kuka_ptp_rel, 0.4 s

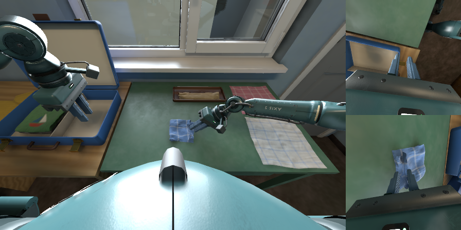R joints 75 49 -103 100 -69 40 32, 434 -101 781, 0 65 -76, 0 76 65, 20. L joints 95 69 -81 125 100 -100 -32, 354 272 976, -1 -1 -100, -100 -1 1, 20. Torso joints 342. Base. Head 0 50. Camera 107 0 1266, 65 0 -76, 0 -100 0

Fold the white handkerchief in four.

R: PTP_REL {A1 5.77, A2 4.60, A3 -1.30, A4 3.32, A5 -3.38, A6 6.53, A7 4.14}
L: PTP_REL {A1 -0.02, A2 0.04, A3 -0.01, A4 -0.01, A5 -0.01, A6 0.02, A7 -0.05}
